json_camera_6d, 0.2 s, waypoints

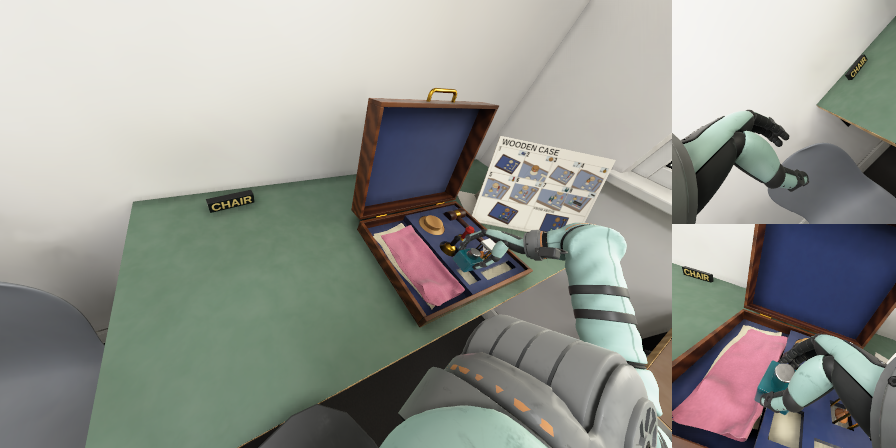R 336 81 563, -59 65 48, -26 -71 65, 41, tips 13 11 105, 17 64 105, 3 65 105. L -484 111 127, -24 48 84, 28 87 -41, 49, tips 12 -8 105, 18 -70 105, 3 -70 105. Base. Head -41 35. Camera 505, 16 -69 -71
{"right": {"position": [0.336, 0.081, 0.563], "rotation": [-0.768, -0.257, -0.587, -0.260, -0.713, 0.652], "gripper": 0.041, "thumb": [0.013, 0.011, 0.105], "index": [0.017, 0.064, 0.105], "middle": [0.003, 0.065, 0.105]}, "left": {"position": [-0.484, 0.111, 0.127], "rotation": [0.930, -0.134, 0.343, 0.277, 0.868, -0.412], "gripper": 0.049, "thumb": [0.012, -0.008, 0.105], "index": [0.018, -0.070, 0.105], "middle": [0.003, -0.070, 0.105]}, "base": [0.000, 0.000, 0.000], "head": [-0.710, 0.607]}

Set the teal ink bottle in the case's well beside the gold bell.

{"right": {"position": [0.369, 0.099, 0.574], "rotation": [-0.755, -0.221, -0.618, -0.307, -0.713, 0.630], "gripper": 0.026, "thumb": [0.014, 0.034, 0.101], "index": [0.017, 0.049, 0.102], "middle": [0.003, 0.056, 0.103]}, "left": {"position": [-0.484, 0.111, 0.127], "rotation": [0.930, -0.135, 0.343, 0.278, 0.868, -0.411], "gripper": 0.048, "thumb": [0.013, -0.008, 0.105], "index": [0.018, -0.070, 0.105], "middle": [0.003, -0.070, 0.105]}, "base": [0.000, 0.000, 0.000], "head": [-0.709, 0.607]}
